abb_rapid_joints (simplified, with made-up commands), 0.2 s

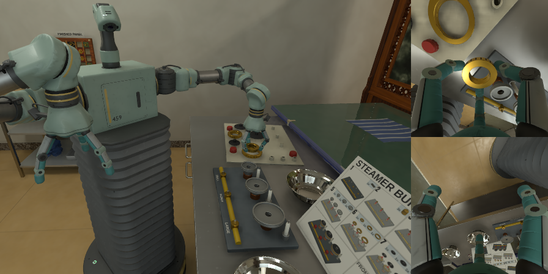R joints 108 56 -75 122 -118 139 108, 367 -264 317, 0 0 -100, 0 100 0, 142, tips 0 -82 147, 71 41 147, -71 41 147. L joints 87 79 -91 114 -125 104 29, 386 433 112, 0 0 -100, 90 44 0, 60, tips 0 38 146, 33 -19 146, -33 -18 146. Torso joints 352. Base. Camera 919 -395 641, -63 63 -45, 70 72 2
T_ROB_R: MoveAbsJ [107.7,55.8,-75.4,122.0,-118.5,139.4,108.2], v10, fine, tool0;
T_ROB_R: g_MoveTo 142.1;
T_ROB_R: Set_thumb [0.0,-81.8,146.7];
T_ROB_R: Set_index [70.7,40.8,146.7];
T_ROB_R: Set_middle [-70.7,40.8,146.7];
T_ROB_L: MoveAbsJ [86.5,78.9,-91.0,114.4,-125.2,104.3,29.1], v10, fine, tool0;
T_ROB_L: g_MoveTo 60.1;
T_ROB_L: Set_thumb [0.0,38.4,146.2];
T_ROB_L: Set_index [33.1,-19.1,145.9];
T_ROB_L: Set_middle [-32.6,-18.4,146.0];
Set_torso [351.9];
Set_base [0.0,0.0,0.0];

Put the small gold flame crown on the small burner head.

T_ROB_R: MoveAbsJ [107.8,55.9,-75.3,122.1,-118.4,139.4,108.2], v10, fine, tool0;
T_ROB_L: MoveAbsJ [89.1,67.9,-92.1,113.0,-124.8,105.5,38.0], v300, fine, tool0;
T_ROB_L: g_MoveTo 45.3;
T_ROB_L: Set_thumb [0.0,28.6,144.1];
T_ROB_L: Set_index [20.0,-11.6,142.4];
T_ROB_L: Set_middle [-19.7,-11.1,142.5];
